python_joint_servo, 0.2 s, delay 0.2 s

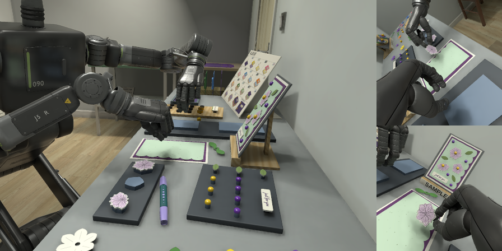R joints 64 27 -52 105 53 -57 27, 546 30 67, 10 41 -91, 74 58 34, 0, tips 12 39 123, 19 48 124, 6 44 68, -10 42 60, -22 41 54. L joints 80 61 -58 103 106 -74 -36, 486 224 92, 1 -4 -100, -28 96 -4, 20, tips 15 -29 124, 24 -64 125, 6 -64 125, -10 -40 66, -21 -39 59. Torso joints 180. Base. Camera 956 -508 325, -50 80 -32, 84 54 3
right.servo_j([1.122, 0.472, -0.911, 1.837, 0.919, -0.986, 0.470])
right.gripper.move(0.000)
right.move_thumb(0.012, 0.039, 0.123)
right.move_index(0.019, 0.048, 0.124)
right.move_middle(0.006, 0.044, 0.068)
right.move_ring(-0.010, 0.042, 0.060)
right.move_little(-0.022, 0.041, 0.054)
left.servo_j([1.400, 1.061, -1.020, 1.793, 1.853, -1.284, -0.620])
left.gripper.move(0.020)
left.move_thumb(0.015, -0.029, 0.124)
left.move_index(0.024, -0.064, 0.125)
left.move_middle(0.006, -0.064, 0.125)
left.move_ring(-0.010, -0.040, 0.066)
left.move_little(-0.021, -0.039, 0.059)
torso.move(0.180)
base.move(0.000, 0.000, 0.000)

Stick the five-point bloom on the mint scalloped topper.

right.servo_j([1.065, 0.489, -0.923, 1.860, 0.880, -0.950, 0.470])
right.move_thumb(0.014, 0.041, 0.122)
right.move_index(0.019, 0.046, 0.123)
right.move_middle(0.006, 0.044, 0.067)
right.move_little(-0.021, 0.041, 0.054)
left.move_thumb(0.015, -0.029, 0.125)
left.move_index(0.024, -0.064, 0.126)
